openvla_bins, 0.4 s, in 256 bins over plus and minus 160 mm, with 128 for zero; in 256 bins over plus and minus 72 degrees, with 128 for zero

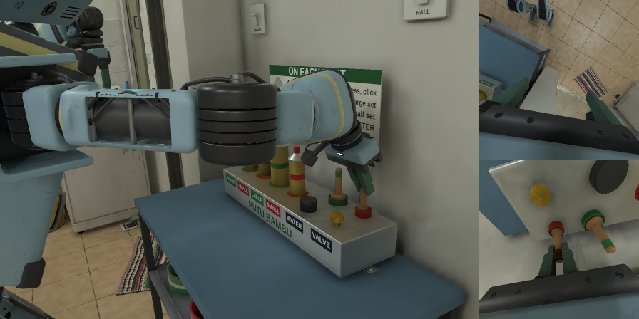R 264 58 795, 44 78 45, -45 -24 86, 13. L -441 -224 1186, 7 95 31, -66 -19 73, 110. Base. Camera 463, -7 -95 -30

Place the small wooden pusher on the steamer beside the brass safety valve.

128 129 128 127 128 128 64 128 128 128 128 128 128 255 128 128 128
